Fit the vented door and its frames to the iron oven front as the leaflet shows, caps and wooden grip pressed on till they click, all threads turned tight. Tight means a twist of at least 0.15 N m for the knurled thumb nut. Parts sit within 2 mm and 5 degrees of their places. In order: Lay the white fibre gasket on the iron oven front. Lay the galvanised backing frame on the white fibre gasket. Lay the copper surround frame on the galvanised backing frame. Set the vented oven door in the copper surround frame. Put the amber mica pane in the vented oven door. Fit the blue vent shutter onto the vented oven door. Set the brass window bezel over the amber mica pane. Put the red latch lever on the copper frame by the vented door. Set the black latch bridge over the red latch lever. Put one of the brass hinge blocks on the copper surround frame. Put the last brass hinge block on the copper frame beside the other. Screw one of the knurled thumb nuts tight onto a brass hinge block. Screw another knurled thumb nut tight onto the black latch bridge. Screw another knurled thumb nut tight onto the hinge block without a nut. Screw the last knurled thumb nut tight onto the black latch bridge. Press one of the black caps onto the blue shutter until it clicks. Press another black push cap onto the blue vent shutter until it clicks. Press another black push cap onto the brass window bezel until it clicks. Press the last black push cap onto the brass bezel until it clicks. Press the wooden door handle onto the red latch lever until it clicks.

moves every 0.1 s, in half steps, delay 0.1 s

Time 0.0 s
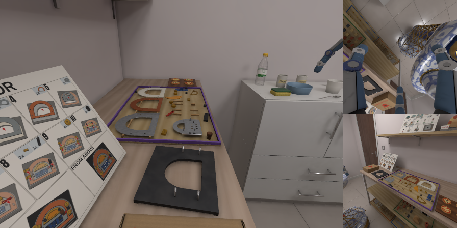C525 R620526376500600499537499407142t500418647i571541647m429541647e670451312

hold
B500498499
B500494496
B500487492
B501480488
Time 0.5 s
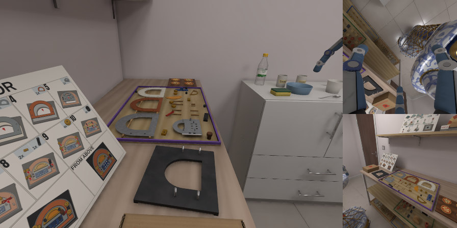C525 R620526378500600499536500407142t500418647i571541647m429541647e669451314

B501474484
B501468480
B500463477
B500458474
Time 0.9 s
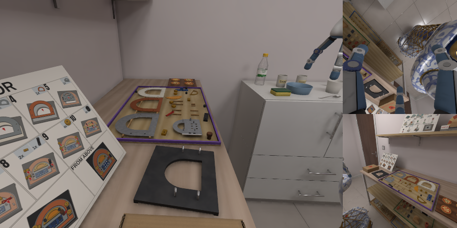C525 R619526391500600499531499405142t500418647i571541647m429541647e665451325

B500453471
B500450469
B500446467
B500445466
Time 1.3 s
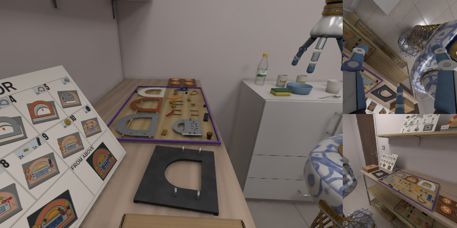C525 R619526412500600499523499403142t500418647i571541647m429541647e659451342

B500443465
B500443465
B500443465
B500443465
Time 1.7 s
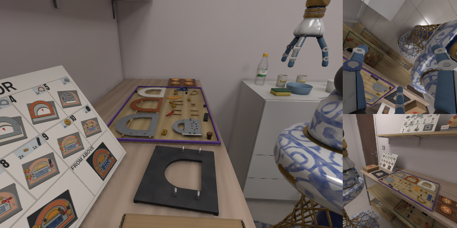C525 R621526436500600499513499401142t500418647i571541647m429541647e653451362

B500446467
B500448468
B500451470
B501455472
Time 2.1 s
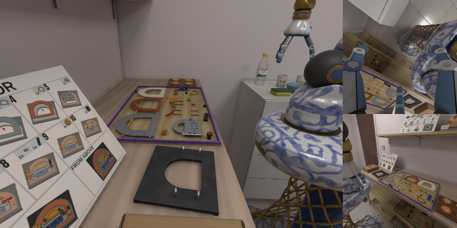C525 R625526459500600499503499400142t500418647i571541647m429541647e650451382

B501461476
B501466479
B500471482
B500477485
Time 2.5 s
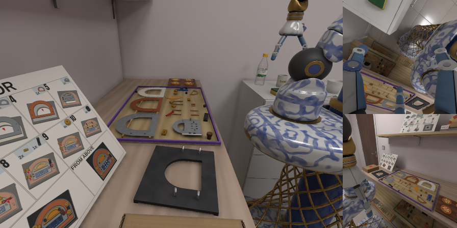C525 R628526472500600499498499400142t500418647i571541647m429541647e649451392

B500483490
B501490494
hold
hold
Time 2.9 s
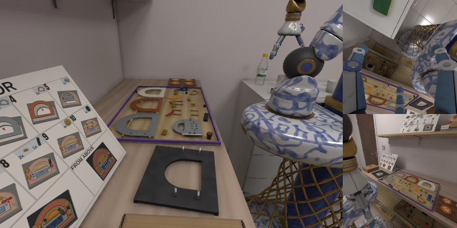C525 R630526478500600499495499400142t500418647i571541647m429541647e649451399

hold
hold
hold
hold
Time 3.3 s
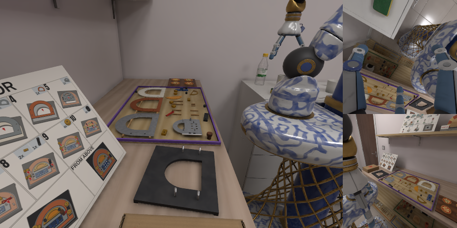C525 R630526478500600499495499400142t500418647i571541647m429541647e649451399

hold
B502495499
B507486497
B511478496
B510480497
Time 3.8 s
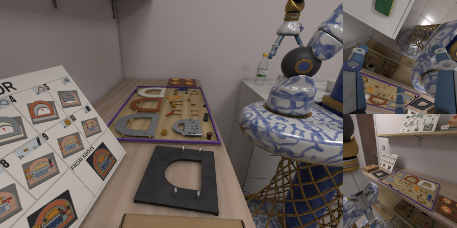C525 R629526482500600499494499400142t500418647i571541647m429541647e647451404

hold
hold
hold
hold
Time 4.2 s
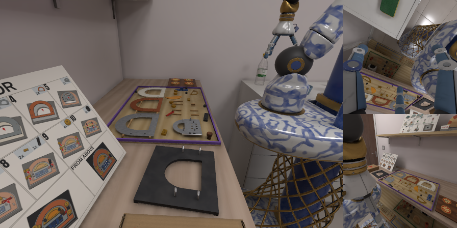C525 R628526485500600499494499400142t500418647i571541647m429541647e646451406

hold
hold
hold
R496498501
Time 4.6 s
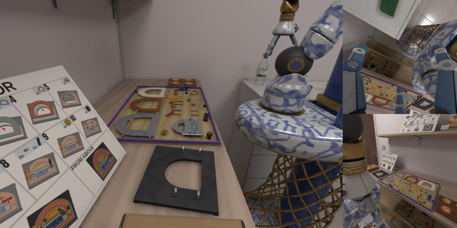C525 R628526485500600499494499400142t500418647i571541647m429541647e646451406

R480490505504504499500
R457478508508512499500
R427470512510518497500e458480500
R399466512512524498500e442472502
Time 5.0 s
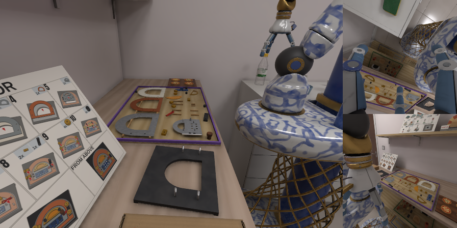C525 R620522486501600504487504401142t500418647i571541647m429541647e641449406

R372470508512528500500e432470504
R354480496510530503500e426472506
R340494486507532503500e421476511
R337510473503532506500e422480517
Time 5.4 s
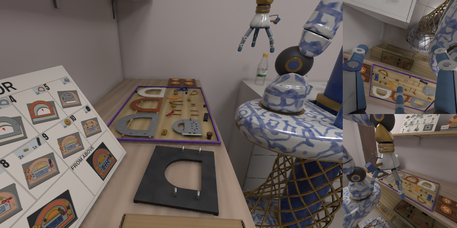C525 R591518486503599510467511406142t500418647i571541647m429541647e626443407

R339526460497532508500e424484519
R353538448493530509500e430488520
R373544443491528507500e438492521
R397542444489524508500e450496519
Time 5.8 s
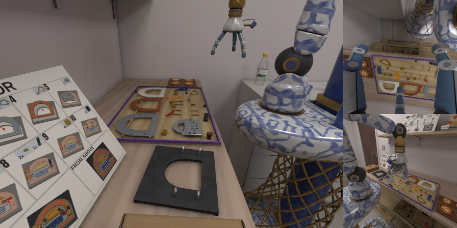C525 R560526476502600506447506416142t500418647i571541647m429541647e611441412

R425534452489518506500
R453522466493512505500
R475510481
R493504493498502502500
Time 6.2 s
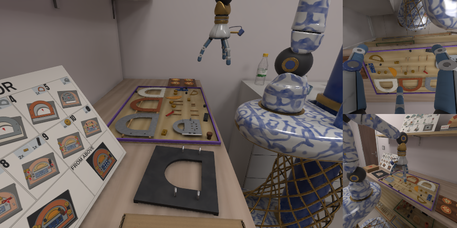C525 R549531469501600501439501421142t500418647i571541647m429541647e606440414

hold
R500500502
hold
hold
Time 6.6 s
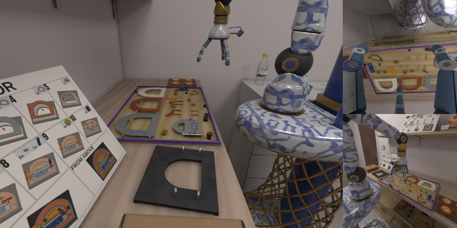C525 R549531468500600500438500421142t500418647i571541647m429541647e605440415

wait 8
R483508508500506500500t500505500i495497500m505497500
R466518519500514500500t500511500i491495500m509495500
R453524527500518498500t500512500i490494500m510494500
R453526527500518500500t500510500i491495500m509495500
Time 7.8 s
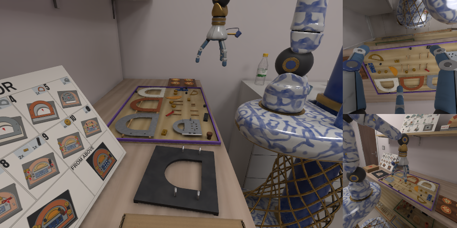C525 R544534471501600500433500425132t500426647i564537647m436537647e599441420

R451526527500518500500t500507500i491495500m509495500
R452526529502520500500t500505500i491495500m509495500
R450526529502520500500t500505500i491495500m509495500
R449526527502520500500t500506500i491495500m509495500
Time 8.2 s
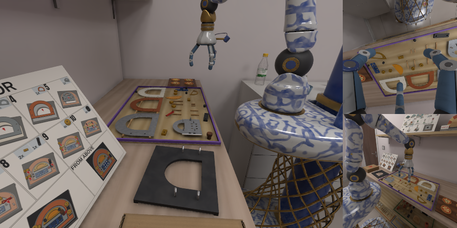C525 R534539477502600500424502435109t500435647i553531647m447531647e589443428

R451526527500520502500t500507500i491495500m509495500
R452526529500520502500t500508500i491494500m509494500
R452526529500520500500t500508499i490494498m510494498
R451526527502520500500t500508499i490494494m510494494
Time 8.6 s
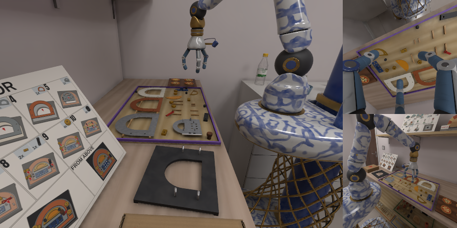C525 R524545482502600499415502447087t500444647i543525647m457525647e578447435

R451526527502518500500t500508500i489494490m511494490
R452526529502520500500t500509500i491495488m510495488
R452526529502520500500t500511494i496498494m504498494
R450526529502520502500t500512490i497499496m502499496
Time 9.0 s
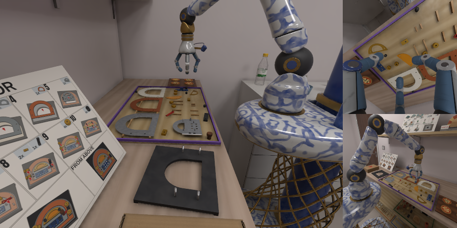C525 R514551488504600500408504460059t500455646i529517636m471517636e568454441

R451526527502520502500t500511488
R451528527500520500500t500513495i490494494m510494494
R451528527500520500500t500498501i500499499m500500499
R452526529502518500500t500499499
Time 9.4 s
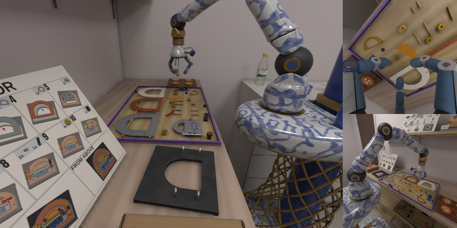C525 R504557494505600499404504473042t500470636i524514632m475514632e558462447

R454526529502518500500t500498497
R452526529502520502500m498501501
R452526529502520502500i501501500
R451528527502520500500
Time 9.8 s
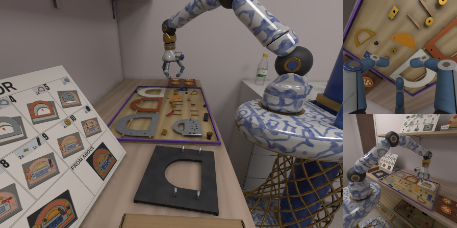C525 R494563500505600499401505487048t500467634i528516633m472516633e550473452

R453530527502520500500
R455534527502518500500
R461540524502516502500
R468546519502512502500
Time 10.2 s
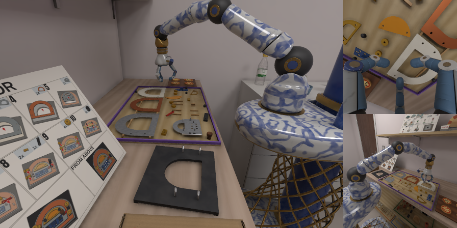C525 R484569505507600499400507500049t500468633i528516633m472516633e542487456

R479546511
R491540505500502500500
R498524500
hold
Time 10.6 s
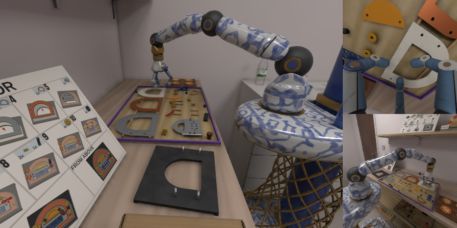C525 R481579507507600499400507505049t500468633i528516633m472516633e539495458

R500500500
hold
hold
hold
R497480496500492502500t500498502i502502504m497501504
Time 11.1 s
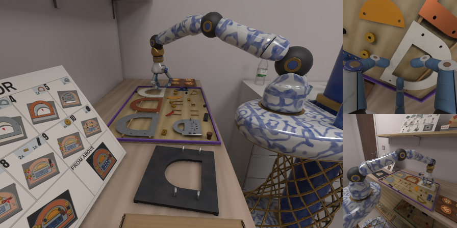C525 R481579507506600500400506505049t500468633i528516633m472516633e539494458

R492464489500480502500t500497503i503502504m497502504
R484468476498454500500
R475484465496430501500
R466494458496412503500
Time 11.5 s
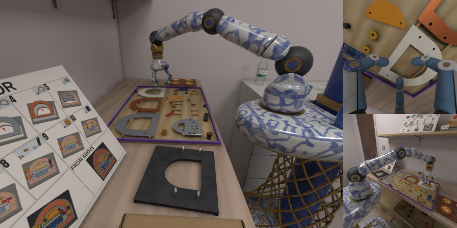C525 R479574504505600500402505482055t500465636i531518637m469518637e540491457

R461496453496402503500
R461498451496398503500
R461502451498398502500t500499501
R466508458498410502500
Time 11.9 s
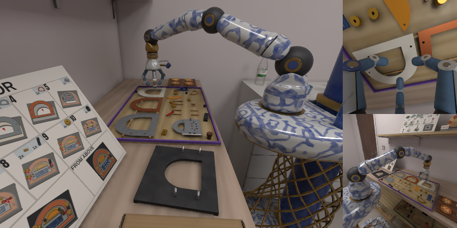C525 R471573494502600500437501423055t500465636i531518637m469518637e539491454

R473514465500426502500
R481526478500452502500
R490530489500476502500
R497522496500492500500
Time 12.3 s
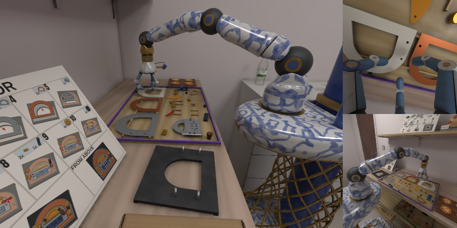C525 R466577488500600500478500403056t500464637i531518637m469518637e537493454

R500508500
hold
hold
R505490507500514500500t500504496i497498496m503498496
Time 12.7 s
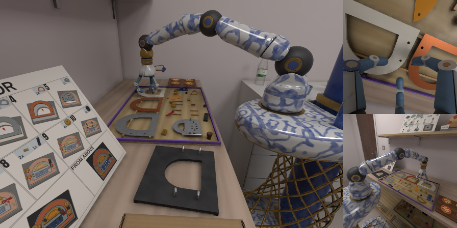C525 R465579488500600500479500402056t500464637i531518637m469518637e537493454

R512482514498530500500t500507497i491495497m508495497
R521484523498552498500t500501499i498499498m502499498
R531492532500572498500t500503499i496498499m504498499
R536498539499586496500t500498500i502501499m498501499
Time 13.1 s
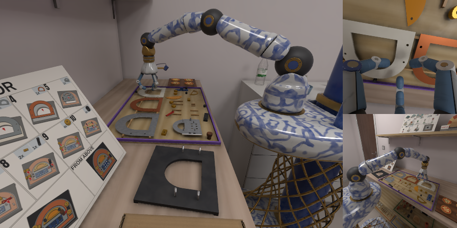C525 R469577492501600499447500415046t500468635i526515634m473516634e538492455

R541500545499596496500t500500498
R541502547499602496500
R541502547501600496500
R536508541503588495500
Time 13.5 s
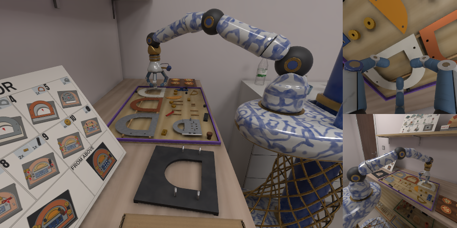C525 R478577502504600497405503469048t500468633i527516633m472516633e540492458

R529518534503572495500
R517528520502546498500
R507534509500520500500
R502524502
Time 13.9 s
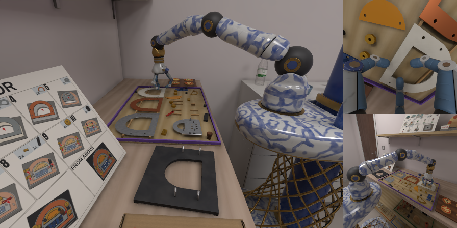C525 R482582506506600497400506505048t500468633i528516633m472516633e540495459

R500508500500500500500
hold
hold
R496510499502500500500
R494520499504498499500
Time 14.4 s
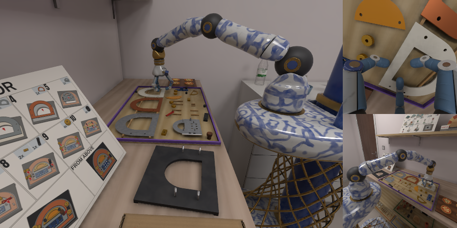C525 R482583507506600497400506505048t500468633i528516633m472516633e539496460

R496522499
R500516500t500502499i498499499m502499499
R500508502t500504499i496498499m504498499
R500504500500500498500t500504500i496498500
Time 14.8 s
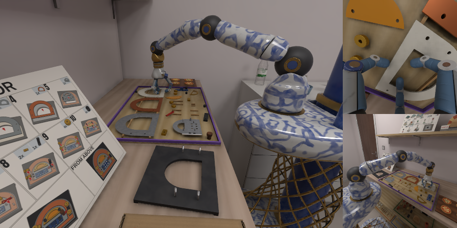C525 R481587506506600498400506505046t500469633i527516633m473516633e539498459

R500502500499500496500i496497500m504497500
R500500500501500494500t500497501i496497500m504497500
Ri496497500m504497500
Rt500496500i496498500m505498500
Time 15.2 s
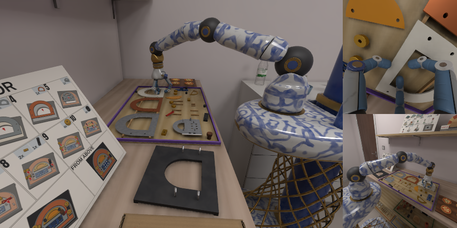C525 R481588506509600499401509504038t500470633i522513632m477513633e538500459

Ri496498500m505498500
R500500500i496498500m504498500
Ri496498500m504497500
Ri496498500m504497500
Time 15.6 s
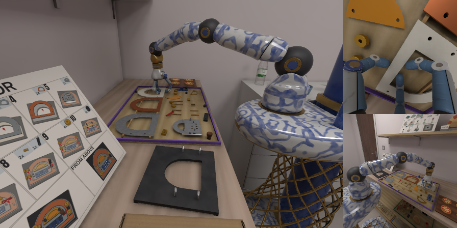C525 R481588506509600499401509505033t500467633i518510633m482510633e538500459

Ri496497500m504497500
Ri496497500m505498500
Ri496497500m505498500
Ri495498500m505497500
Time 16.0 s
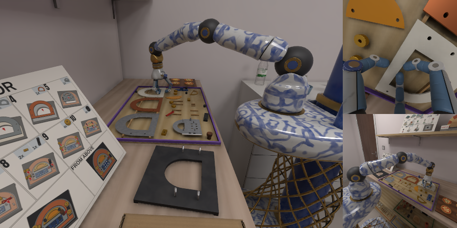C525 R481588506509600499401509505025t500467633i513507633m487507633e538500459

Ri495498500m504497500
Rt500500501i495498500m505497500
Ri495497500m505497500
Ri496497500m505497500
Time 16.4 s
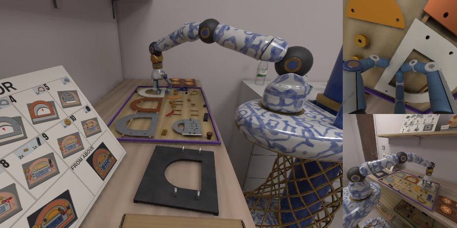C525 R481588506509600499401509505018t500467633i508505633m492505633e538500459

Rt500501500i499499498m502499498
Rt500504499i496498496m504498496
Rm504498495
Rt500504498
Ri496498497m504498497
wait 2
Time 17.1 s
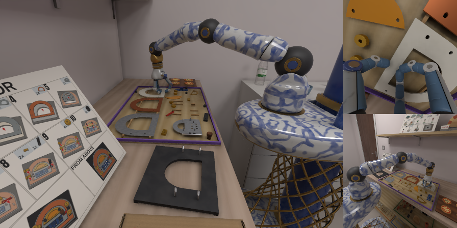C525 R481587506509600499401509505014t500469633i506504632m494503632e538500459

R500500500
R500498500
R500496500
R500494500
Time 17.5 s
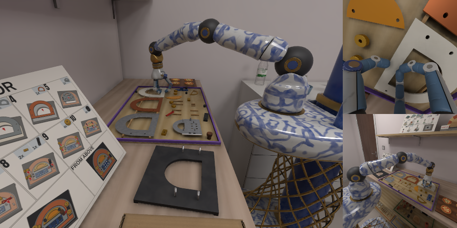C525 R481587506509600499401510505014t500469633i506504632m494503632e538500459

R500492500
R500490500
R500486500501500504500
R502484500501500506500
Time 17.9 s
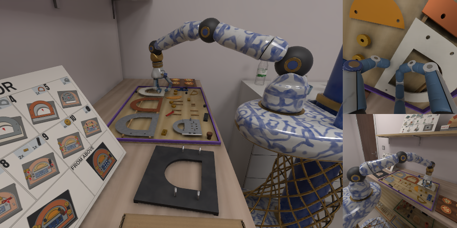C525 R481585506509600499400509505014t500469633i506504632m494503632e538498459

R502484500501500508500
R500484500501500508500
R502484500501500508500
R502484500501500508500
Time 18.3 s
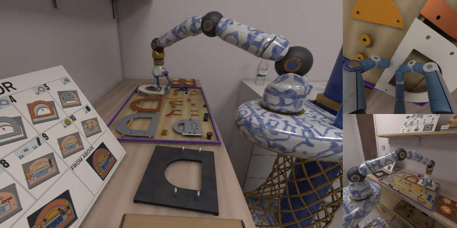C525 R481582506503600500400503505014t500469633i506504632m494503632e540492458

R502484500501500506500
R500486498501500506500
hold
hold
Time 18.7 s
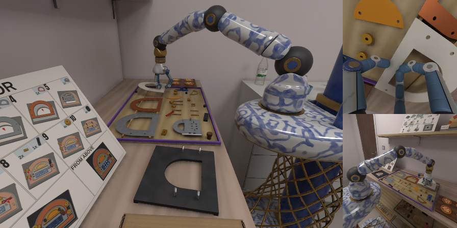C525 R481580506499600501400499505014t500469633i506504632m494503632e542488458

hold
R502486488
R508474469
R513476438
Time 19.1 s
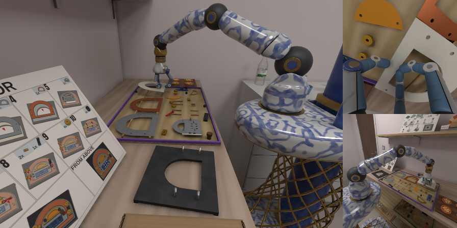C525 R482577504499600501400499505014t500469633i506504632m494503632e543485456

R520488410500502498500
R522496386
R524498373499502496500
R528498367
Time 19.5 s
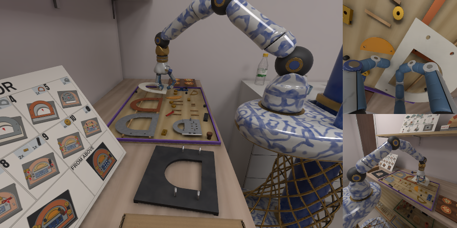C525 R486576482500600501400500507014t500469633i506504632m494503632e546471443

R528498369497502496500
R528500367497502496500
R528500367497504496500
R527498365
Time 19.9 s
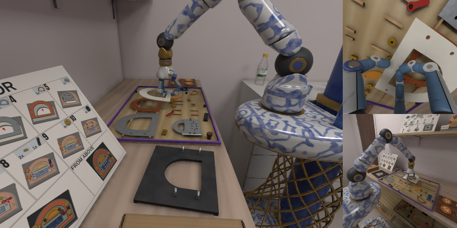C525 R492575454502600501400502508014t500469633i506504632m494503632e551461429

R526498367499502496500
R526498369499502496500
R526498369499502496500
R526498369497502496500
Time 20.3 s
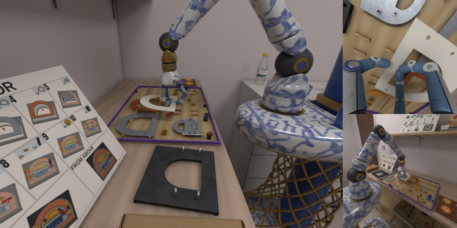C525 R498575427504600501401504510014t500469633i506504632m494503632e556456416

R526498367497502496500
R526498367500504498500
R528498369500504498500
R528498367
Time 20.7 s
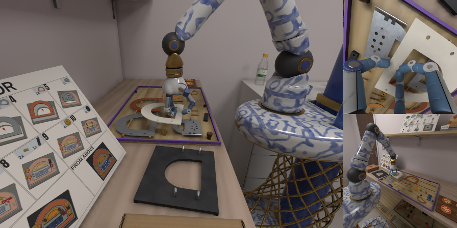C525 R504575399506600502401506513014t500469633i506504632m494503632e559454405

R526498369497502496500
R526498367
R526498369499502496500
R526498369
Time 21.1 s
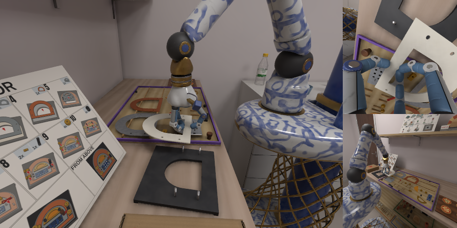C525 R510574372509600502401509514014t500469633i506504632m494503632e561456394

R524498373498504498500
R522498388498504498500
R519498404
R515498431
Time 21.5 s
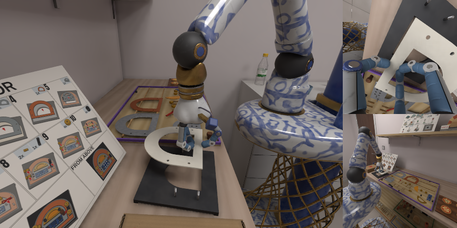C525 R515574348511599502402510516014t500469633i506504632m494503632e561459384

R510498454
R505498477
hold
hold
